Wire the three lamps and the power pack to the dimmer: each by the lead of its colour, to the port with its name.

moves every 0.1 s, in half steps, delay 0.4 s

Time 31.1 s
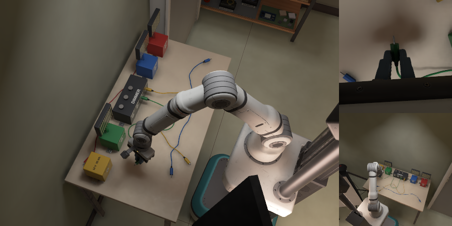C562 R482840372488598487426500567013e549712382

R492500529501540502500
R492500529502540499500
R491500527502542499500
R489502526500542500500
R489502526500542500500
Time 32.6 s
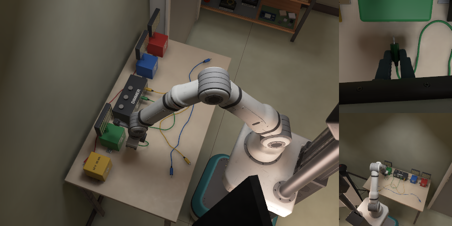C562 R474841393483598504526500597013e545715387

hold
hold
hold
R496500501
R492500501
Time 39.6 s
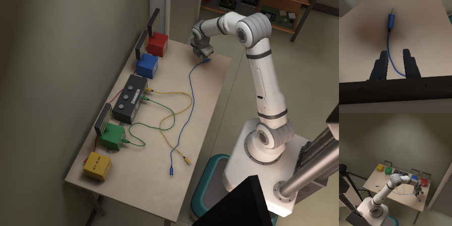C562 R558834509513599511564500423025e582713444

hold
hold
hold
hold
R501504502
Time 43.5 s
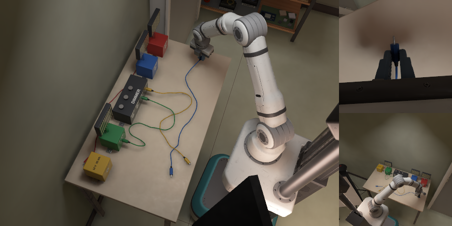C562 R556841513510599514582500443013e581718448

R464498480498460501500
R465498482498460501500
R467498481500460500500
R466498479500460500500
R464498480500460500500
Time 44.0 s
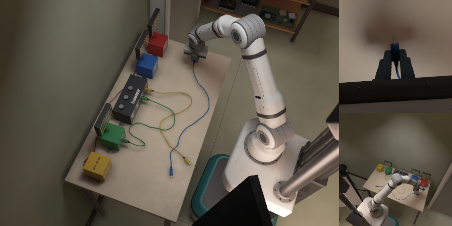C562 R547840508505598517597500476013e578716444

R465500482500460500500
R467500481498460501500
R466500479498460501500
R464500480501460502500
R464500480501460502500
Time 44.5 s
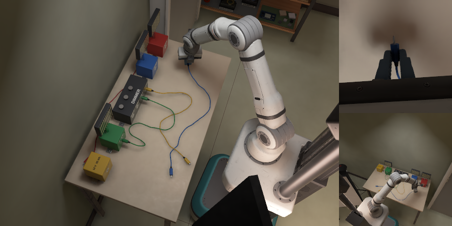C562 R538840503499598517599499512013e575715442

R465500482500460500500
R465500482500460500500
R465500482500460500500
R464500484498460501500
R462502485498460501500
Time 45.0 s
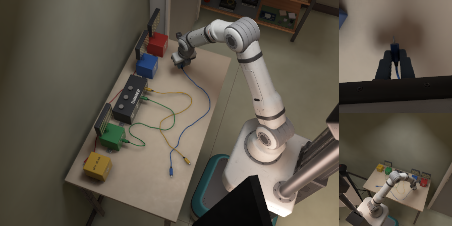C562 R530840499493598516590500543013e572715439

R463504487500460500500
R463504487500460500500
R461504489500460500500
R463506493500462500500
R467506498501466502500
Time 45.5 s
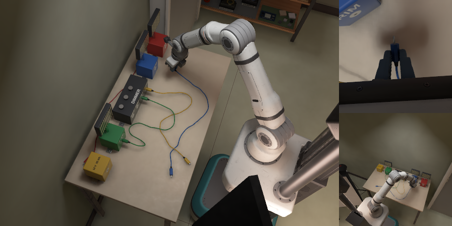C562 R520840494488599512570500572013e569716438

R471508498499472503500
R479506502500482500500
R486504503
hold
hold
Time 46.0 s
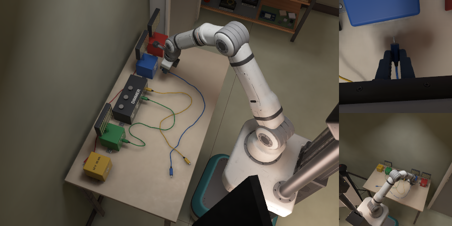C562 R510842492484598507539500592013e565720439

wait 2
R500500500
R496500501
R493500503
R489498504
R489498504
R488498503
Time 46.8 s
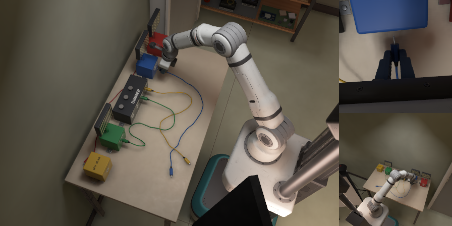C562 R508842493484598506535500594013e563722440

R488500503
R489500504
R487500505
R485500506
R481500507
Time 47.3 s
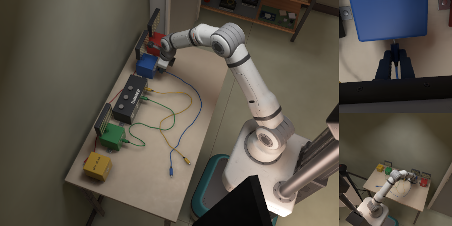C562 R505842494484599506535500594013e562723440

R479500506
R477500507
R473502508
R470502510
hold
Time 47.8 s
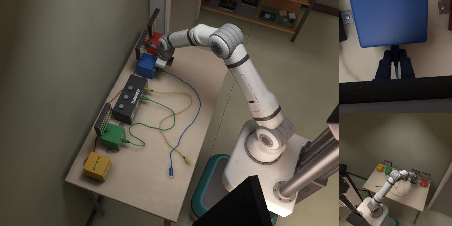C562 R504842494485599506535500594013e560725441

R475502508
R481502507
R487502505
R493502503
R496502501
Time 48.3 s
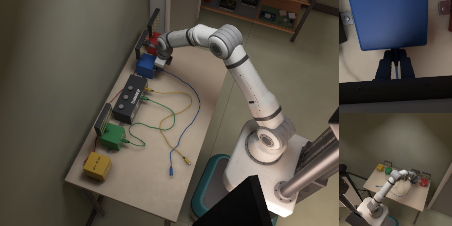C562 R503842494487599505535500594013e559726441

hold
hold
R477500507
R466500511
R478500509
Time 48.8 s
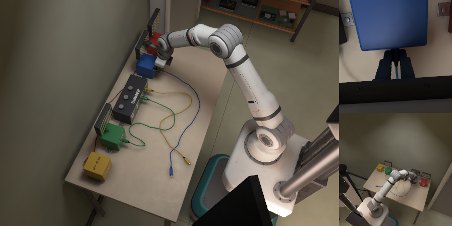C562 R503842494485599506535500594013e560725441

R493500503
R498500501
R498500501
hold
hold
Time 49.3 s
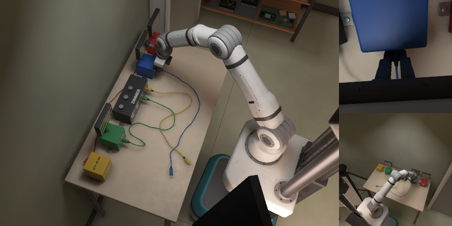C562 R502842495487599505535500594013e559726441

R473500508
R458500514
R473500508
R494500502
R500500500
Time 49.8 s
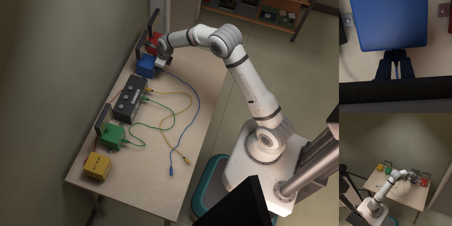C562 R502842495485599506535500594013e560725441

hold
hold
R500498500500500500512
hold
hold
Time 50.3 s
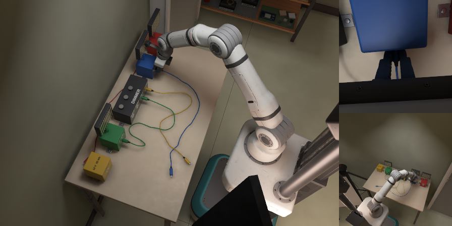C562 R502842495485599506535500594013e560725441

R500500500
hold
hold
hold
R505492496
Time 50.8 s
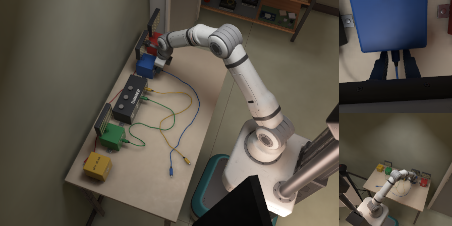C562 R502842495484599506535500594025e560725441

R512482491500498500500
R522466480501492502500
R530458467500484500500
R529456443500474500500
R525464423500466500500
R520476410498462501500
R516488405497460499500
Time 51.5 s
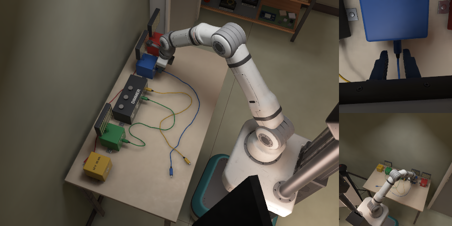C562 R505838492483598506531500595025e562721439

R510496406499460498500
R507500405500460500500
R507500403498462501500
R507500405498462501500
R507500405500460500500
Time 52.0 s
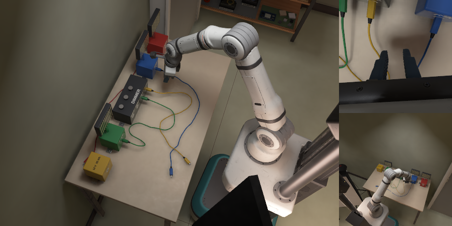C562 R510831474483598501504500600025e568709428

R507500403500460500500
R507500403497460499500
R507500403497462499500
R507500405500462500500
R509500404500460500500
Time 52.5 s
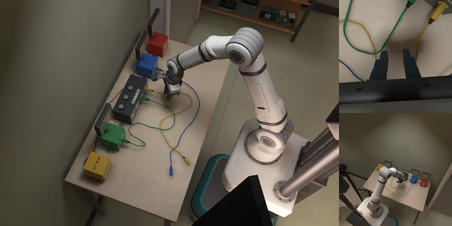C562 R512832447483598495466499594025e570703417

R507500405498460501500
R507500405497460499500
R507500405499462498500
R507500403500462500500
R507502405498460501500
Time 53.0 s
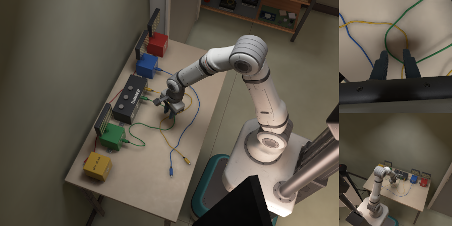C562 R514832422487599490436499577025e570700406

R507502405498460501500
R507500405498460501500
R507502405500462500500
R507508405500462500500
R507516409497460499500
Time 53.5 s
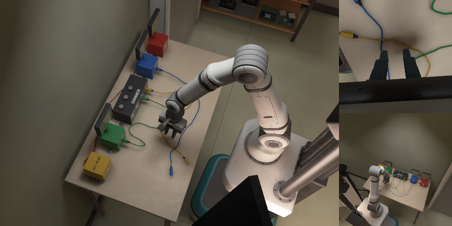C562 R515832397491599485413500550025e570698395

R506528422497460499500
R504536440498464501500
R501534465498472501500
R501526487500480500500
R501514497500490500500
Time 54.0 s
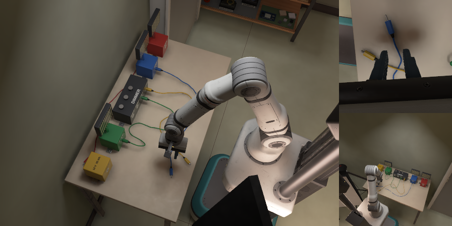C562 R517835373497599483401500517025e568698384

hold
hold
hold
R500510500
R500522500
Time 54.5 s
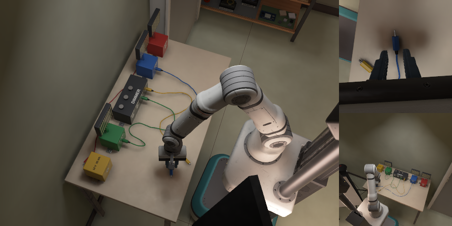C562 R517841367500599483400500498025e561702380

R501540497
R500548494
R500544494
R500530496
R501514497
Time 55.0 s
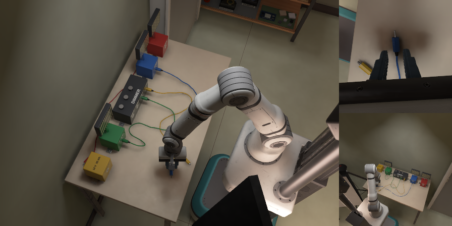C562 R517844367500599483400500498025e559704380

R502504499500502500500
R500500500
hold
R500500500500500500475
R499500498
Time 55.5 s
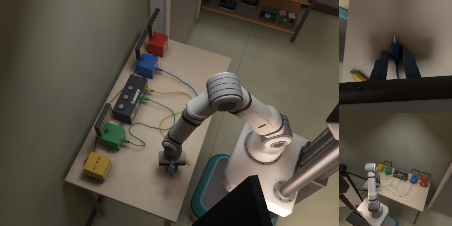C562 R517852365500599483400500498025e552709378

R499502498
hold
hold
hold
hold
hold
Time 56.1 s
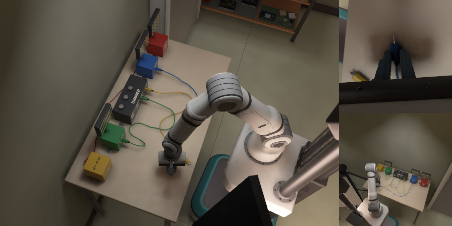C562 R517853365500599483400500499015e552709378

R500496500
R498486501500502500500
R499470503500512500500
R498458507500522500500
R496450517500530500500
R493446526500536500500
R489450537500540500500
R488458546502540499500
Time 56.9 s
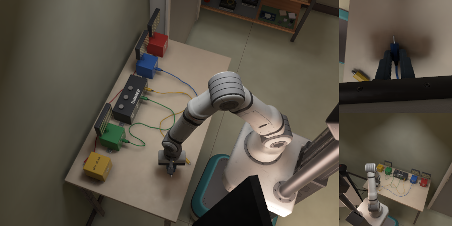C562 R517850366500599483400500502013e554707379

R485470553502540499500
R484478558502540499500
R485486560502540499500
R484492562502540499500
R484496562500540500500
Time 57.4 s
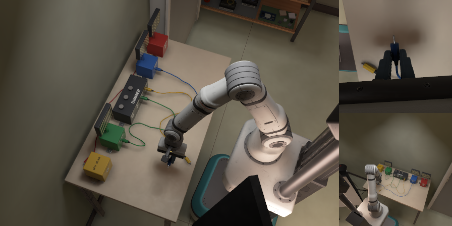C562 R515837373494599484406500533013e565700383

R484496562500540500500
R484496562503540501500
R484496562502540499500
R484496562502540499500
R484498562502540499500
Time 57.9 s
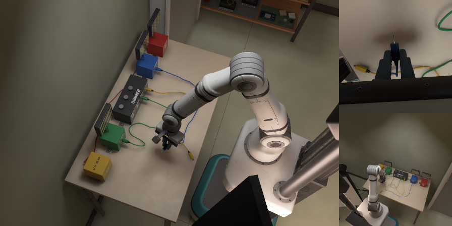C562 R511834388490599487423501564013e567699390

R484498562502540499500
R484496562500540500500
R483496560500540500500
R481498561502538499500
R479502560502538499500
